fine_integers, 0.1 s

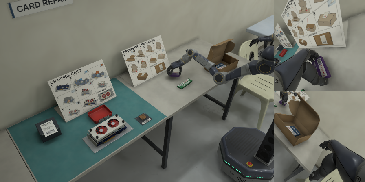R 368 -322 969, 22 6 -97, 94 26 22, 96, tips 15 -12 123, 21 106 124, 4 106 125, -13 106 122, -28 105 102. L 694 344 843, 2 2 -100, -74 -67 -2, 74, tips 16 0 125, 21 -89 125, 4 -90 125, -13 -89 121, -27 -83 111. Base. Camera -362 1643 1988, 59 -50 -63, -65 -76 0
36759,-32238,96940,18078,23824,2688,9600,1522,-1219,12255,2090,10580,12409,410,10637,12549,-1263,10645,12177,-2803,10455,10210,69398,34373,84260,-28541,12577,-103,7433,1633,-7,12454,2071,-8923,12540,376,-8958,12530,-1261,-8945,12150,-2664,-8280,11087,0,0,0

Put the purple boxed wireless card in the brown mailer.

36691,-32255,96970,18067,23812,2690,9600,1463,-1157,12299,2114,10554,12436,402,10617,12467,-1258,10663,12172,-2816,10434,10224,67442,32855,89493,-27844,12560,-523,5966,1667,-3025,12314,2101,-7231,12431,401,-7987,12438,-1234,-8371,12150,-2761,-8571,10889,0,-3,1
